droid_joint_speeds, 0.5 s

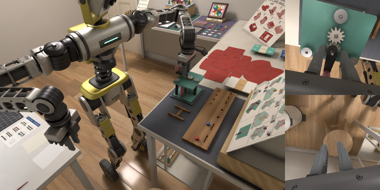R joints 70 92 -69 130 -89 90 8, 301 -358 194, 0 0 -100, -50 87 0, 20. L joints 52 82 -59 132 -99 88 -125, 306 314 145, 0 0 -100, 11 -99 0, 32. Torso joints 443. Base. Camera 763 -420 715, -57 50 -65, 71 70 -8

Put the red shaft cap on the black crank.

[0.00, 0.00, 0.00, 0.00, 0.00, 0.00, 0.00, 0.82, 0.22, -0.64, 0.04, -0.29, -0.04, 0.41, 0.23, 0.71, 0.000, 0.000, 0.000, 0.000]
